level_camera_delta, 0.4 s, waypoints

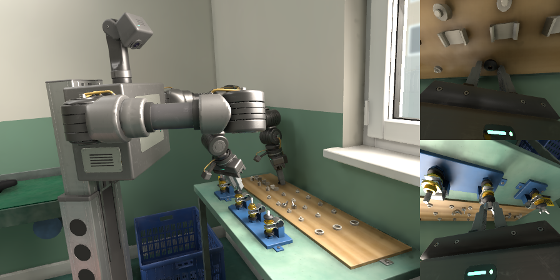R 73 361 993, 34 86 37, -74 0 67, 17. L 290 441 1235, 20 98 -1, 4 0 100, 36. Base. Camera 455, -1 19 98, 100 7 0

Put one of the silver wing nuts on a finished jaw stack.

R501500500500500500511 L500501500500500499466 B500500500
